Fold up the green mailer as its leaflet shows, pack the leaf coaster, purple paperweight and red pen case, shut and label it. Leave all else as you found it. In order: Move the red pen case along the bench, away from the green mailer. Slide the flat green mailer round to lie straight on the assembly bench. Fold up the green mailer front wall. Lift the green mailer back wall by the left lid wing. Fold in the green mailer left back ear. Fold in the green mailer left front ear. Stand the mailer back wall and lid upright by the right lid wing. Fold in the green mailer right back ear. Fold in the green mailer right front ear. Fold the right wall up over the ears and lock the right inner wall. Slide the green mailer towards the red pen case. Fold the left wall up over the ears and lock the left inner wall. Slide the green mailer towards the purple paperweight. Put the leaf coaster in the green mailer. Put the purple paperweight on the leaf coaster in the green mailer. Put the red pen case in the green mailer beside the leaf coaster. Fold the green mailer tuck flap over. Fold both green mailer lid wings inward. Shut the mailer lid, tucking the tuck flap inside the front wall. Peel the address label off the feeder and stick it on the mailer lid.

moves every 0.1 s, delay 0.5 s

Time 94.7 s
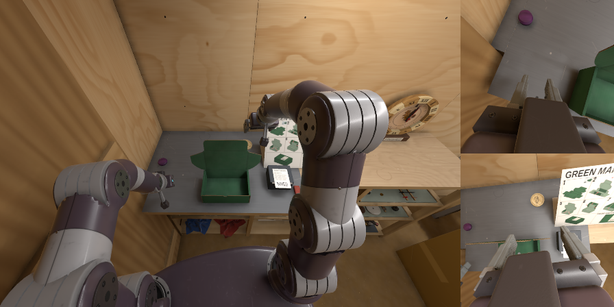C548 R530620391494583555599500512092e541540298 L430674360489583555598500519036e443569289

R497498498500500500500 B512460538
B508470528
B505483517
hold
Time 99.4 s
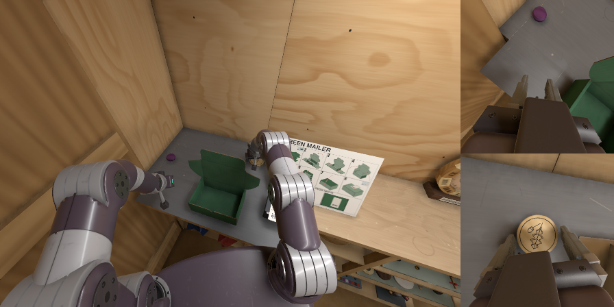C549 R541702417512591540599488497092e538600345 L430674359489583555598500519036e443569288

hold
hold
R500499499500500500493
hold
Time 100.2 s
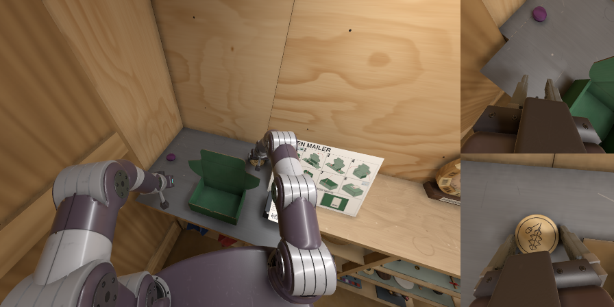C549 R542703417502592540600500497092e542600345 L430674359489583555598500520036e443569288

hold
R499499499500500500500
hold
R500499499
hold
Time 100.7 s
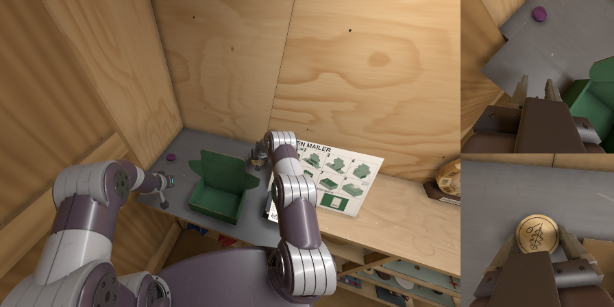C549 R542703417502591540600500497086e542600345 L430674359489583555598500520036e443569288

hold
hold
R499487498
R497475496499499500500
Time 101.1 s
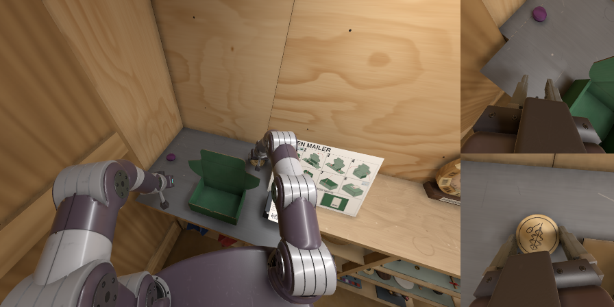C549 R542703417502592540600500497086e542600345 L430674359489583555598500520036e443569288

R493463491497496499500
R490457486495494499500
R486453482493492499500
R484452478491491499500
R486454474492491499500
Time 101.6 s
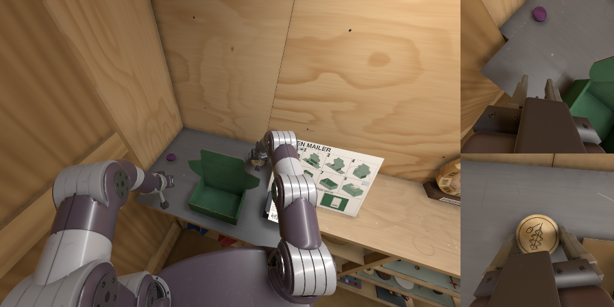C549 R542702416502591540600500497086e542598345 L430674359489583555598500520036e443569288

R490456470493493500500
R496460464495496502500
R501462460497498504500
R505464457498499504500
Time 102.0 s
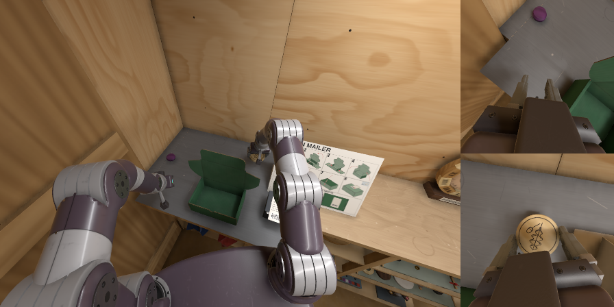C549 R537683411499594534600498506086e540579339 L430674359489583555598500520036e443569288

R507465456499500505500
R507466455499501505500
R508466456499501505500
R508466456499501504500
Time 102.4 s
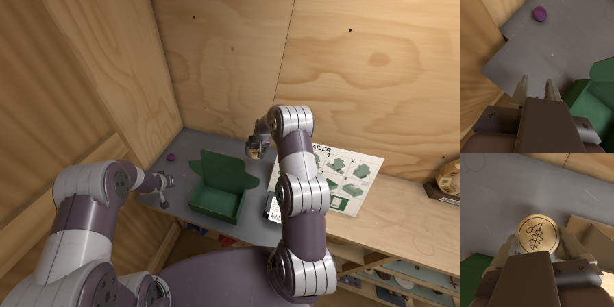C549 R534667400497596527599499514086e540567331 L430674359489583555598500520036e443569288

R507466455499500504500
R505468455498500504500
R503471455498501504500
R496480455496502502500
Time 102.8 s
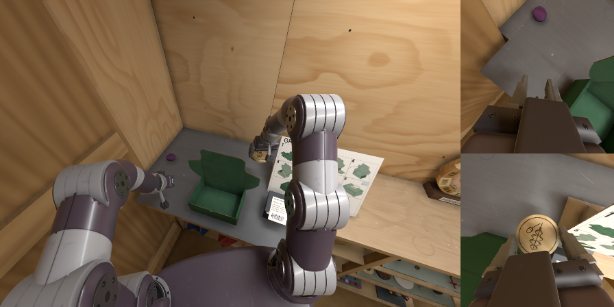C548 R537651380489596526599507514086e544548311 L430674359489583555598500519036e443569288

R487491454494502499500
R479501454492502496500
R473508453490502495500
R471512455490503494500
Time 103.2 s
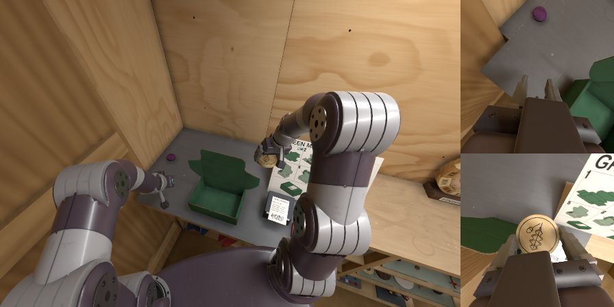C548 R540638363484595526598513514086e546538291 L430674359489583555598500519036e443569289

R471514460492503495500
R471518472496505496500
R471524486500507497500
R471529501505509497500
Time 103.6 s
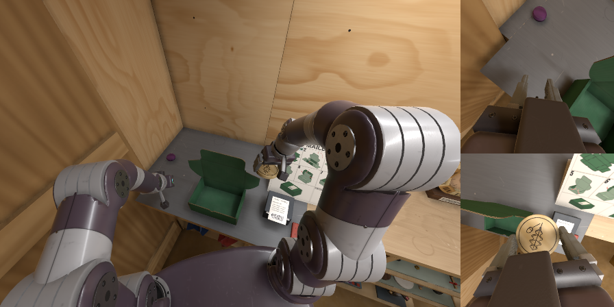C548 R535635347486597520599512510086e544536281 L429674359489583555598500520036e443569289

R471533510508510498500
R470534514509510498500
R469534514510510499500
R470534514510510499500
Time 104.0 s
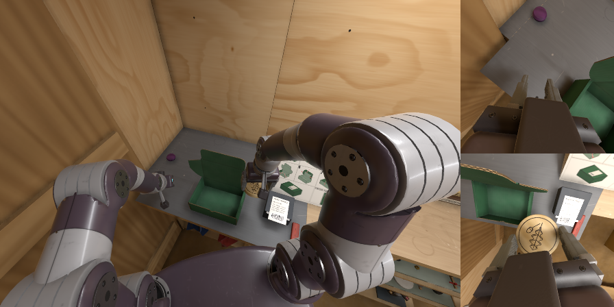C548 R524641331495599511600504504086e541536278 L429674359489583555598500520036e443569289

R471533513510510499500
R473532513510510498500
R475529513510509499500
R481522510508506500500
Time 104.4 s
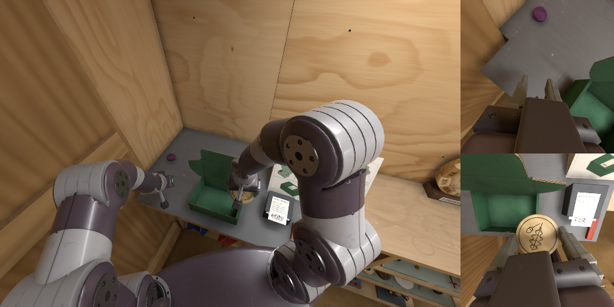C548 R512654334503598519599499490086e531540289 L429674359489583555598500520036e443569289

R487515506505504500500
R494507502
R498502500501501500500
hold
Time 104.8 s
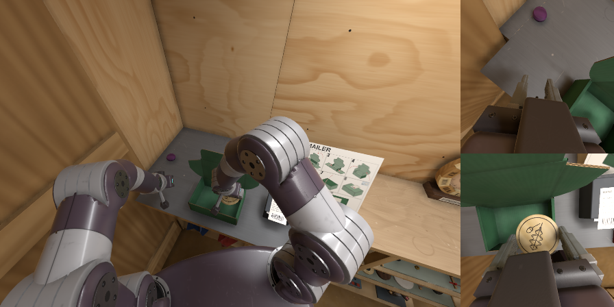C548 R501668340510594532597498475086e518554296 L430674359489583555598500520036e443569289

hold
hold
hold
hold
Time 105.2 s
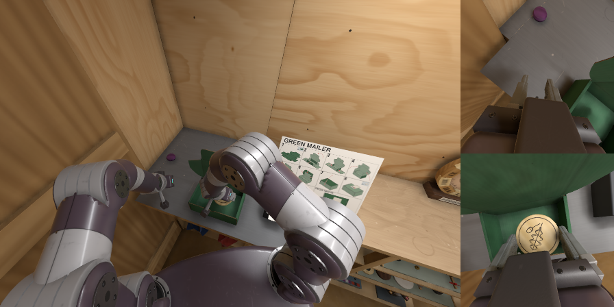C548 R495675343513592538595500468086e512562298 L430674359489583555598500520036e444569289

R501500499
hold
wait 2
R502504503
R504509507
